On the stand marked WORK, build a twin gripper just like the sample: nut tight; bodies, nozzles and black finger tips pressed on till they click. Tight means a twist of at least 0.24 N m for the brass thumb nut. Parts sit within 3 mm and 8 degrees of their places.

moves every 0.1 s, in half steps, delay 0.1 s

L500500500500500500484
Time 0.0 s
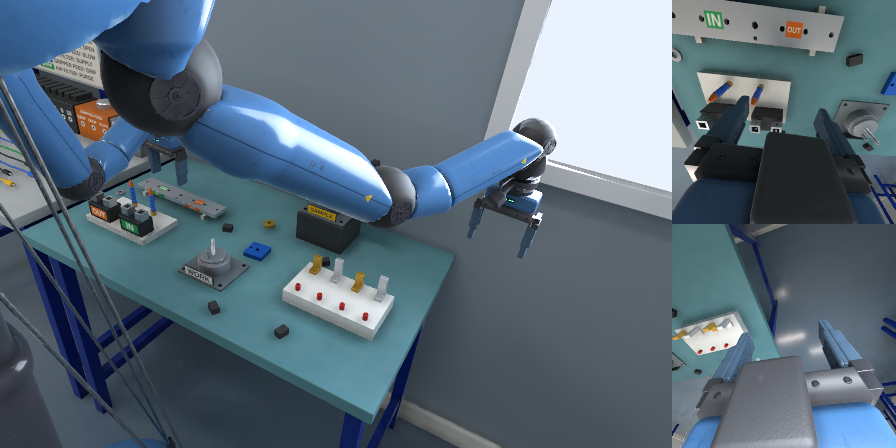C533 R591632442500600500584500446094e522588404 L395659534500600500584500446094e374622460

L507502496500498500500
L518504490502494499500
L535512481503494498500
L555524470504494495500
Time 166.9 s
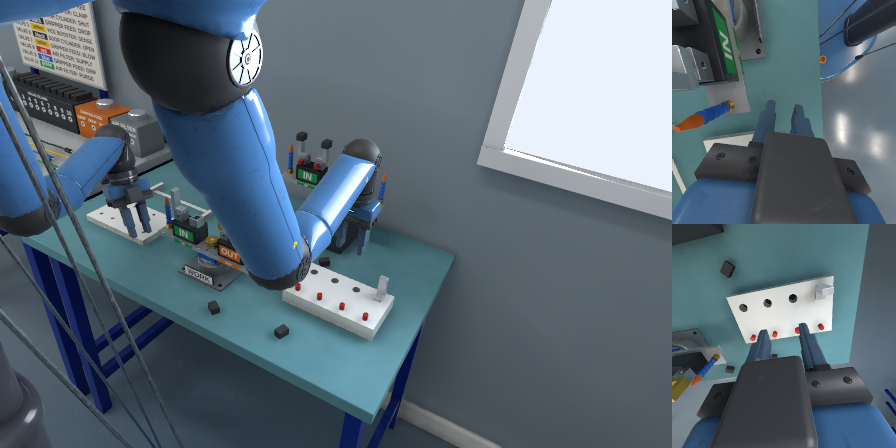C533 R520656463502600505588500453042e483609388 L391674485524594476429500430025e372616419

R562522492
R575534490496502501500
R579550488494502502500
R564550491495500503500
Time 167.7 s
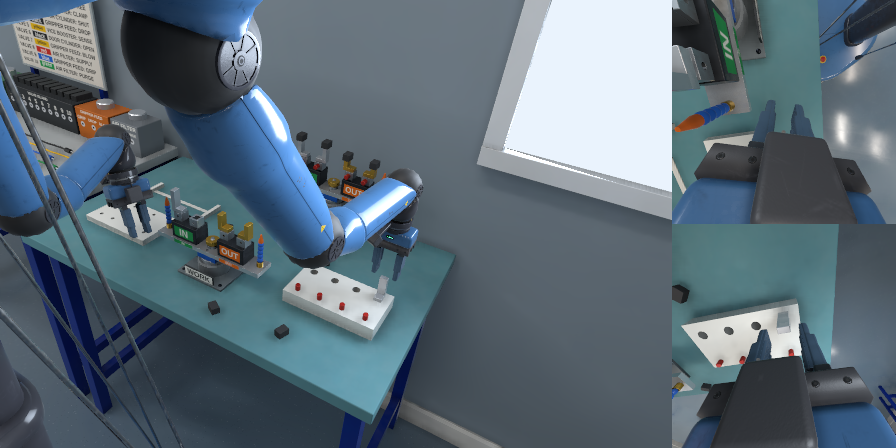C533 R541670460500600500588500453042e495602395 L391674485524594476429500430025e372616419

hold
hold
hold
R500508500
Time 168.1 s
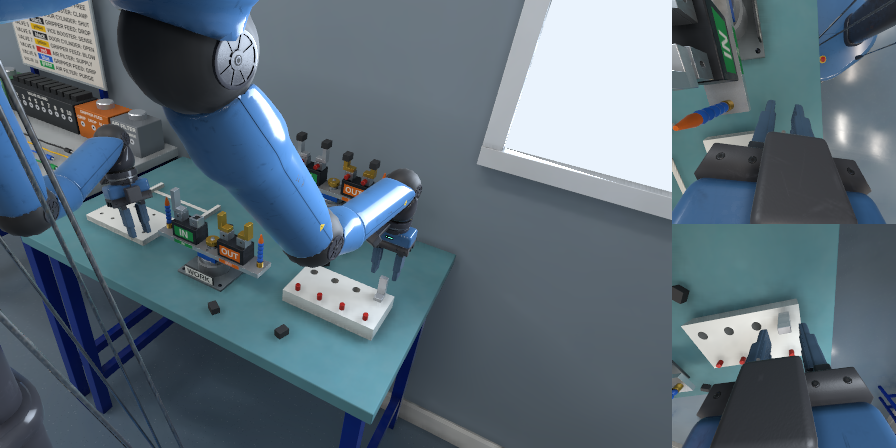C533 R541670460500600500588500453042e495602395 L390674485524594476429500430025e372616419

R499516498
R499526498
R500534500
R500530500
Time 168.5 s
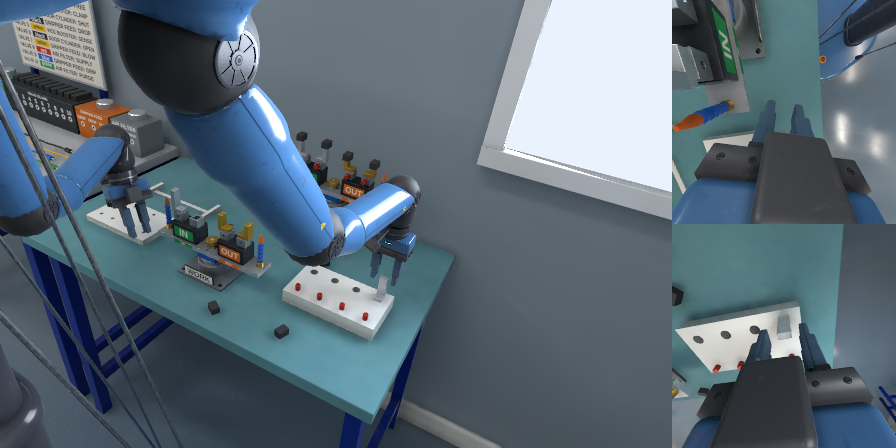C533 R541675460500600500588500453042e496602395 L390674485524594476429500430025e372616419

R500520500
R500510500
hold
hold
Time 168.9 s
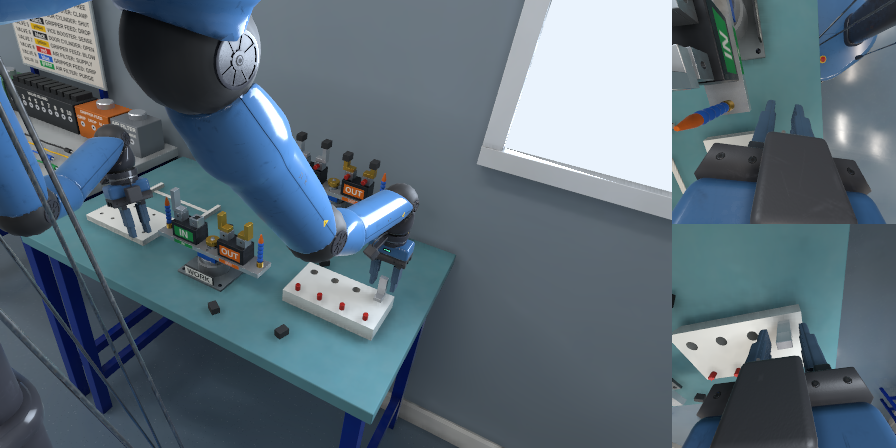C533 R541679460500600500588500453042e497601396 L391674485524594476429500430025e372616419

R499498498500498500460
R500500500500498500460
R500500500500500500460
hold
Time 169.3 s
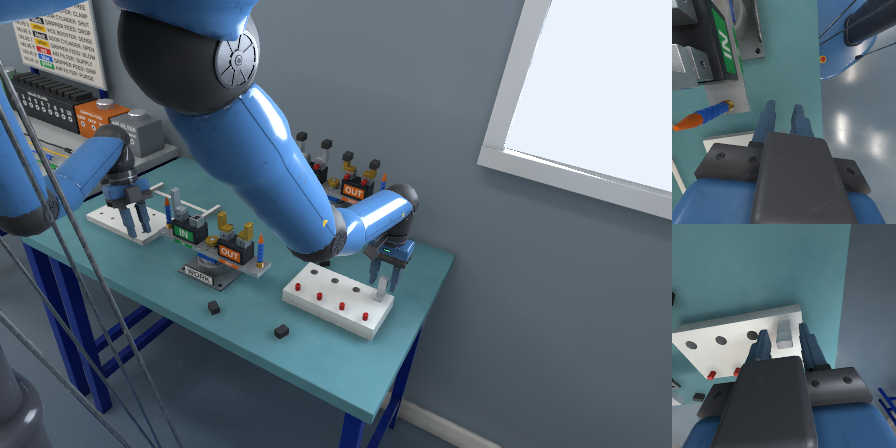C533 R541679460500600500589500454035e497601396 L390674485524594476429500430025e372616419

R500498500500500500472
hold
hold
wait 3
R500486500
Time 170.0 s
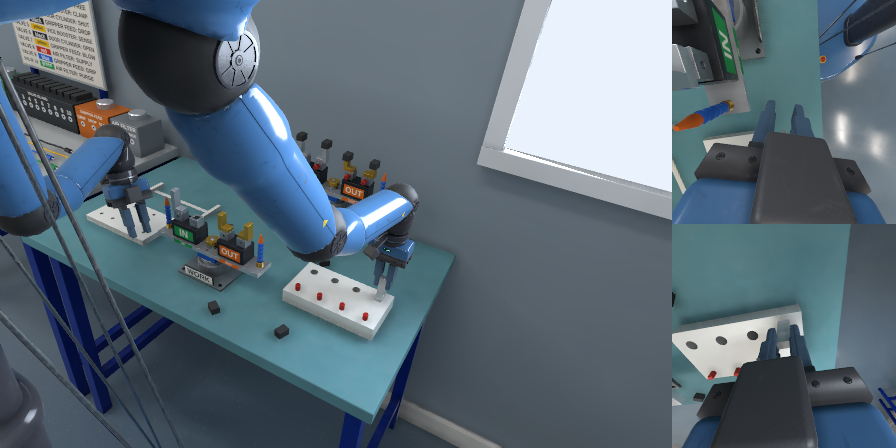C533 R541679460500600500589500454019e497601396 L390674485524594476429500430025e372616419

R500470500
R499456498
R497450499500502500500
R489456505500506500500
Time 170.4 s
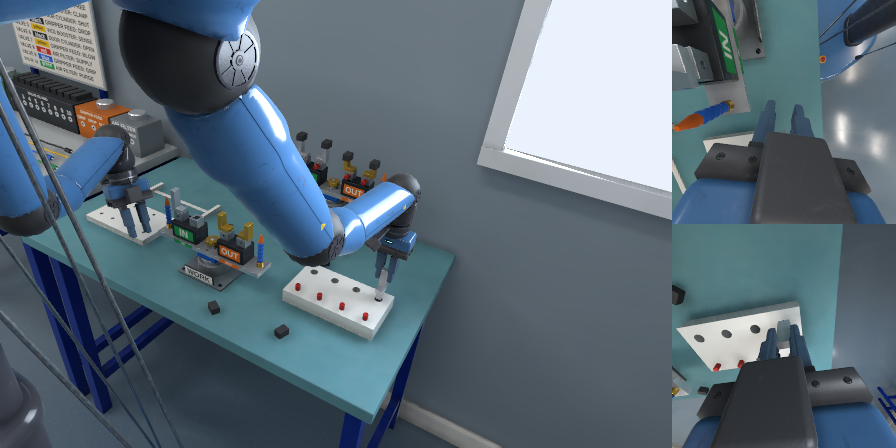C533 R541672460500600500588500453019e496602395 L391674485524594476429500430025e372616419

R475468512501510502500
R452476522499522503500
R430476533501532504500
R414474541501538504500
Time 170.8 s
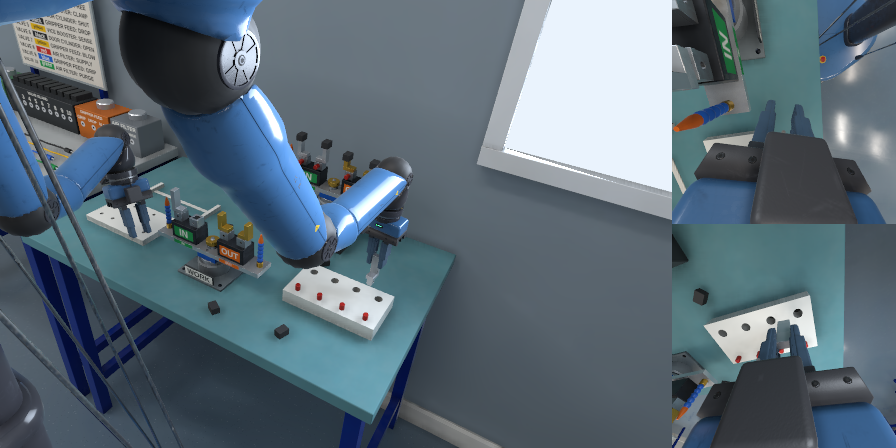C533 R533665464499600500582501442019e493603395 L391674485524594476429500430025e372616419

R408474545501542504500
R417478541502538503500
R435484532502530503500
R456490520502520503500
